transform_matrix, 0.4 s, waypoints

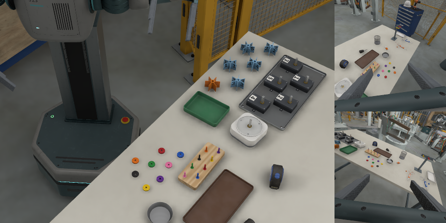R 604 -49 312, 33 80 -50, 94 -29 15, 128. L 388 460 419, 77 -9 -63, 8 -97 25, 111. Camera 1522 515 1355, -65 -3 -76, -6 100 1
right matrix: 0.025 0.944 0.328 0.604 0.524 -0.292 0.800 -0.049 0.851 0.152 -0.502 0.312; gripper: 0.128
left matrix: 0.635 0.084 0.768 0.388 0.242 -0.966 -0.094 0.460 0.734 0.246 -0.633 0.419; gripper: 0.111

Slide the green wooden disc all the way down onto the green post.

right matrix: 0.024 0.944 0.328 0.603 0.524 -0.292 0.800 -0.049 0.851 0.152 -0.502 0.312
left matrix: 0.753 0.171 0.635 0.455 0.252 -0.967 -0.038 0.446 0.608 0.189 -0.771 0.297; gripper: 0.042
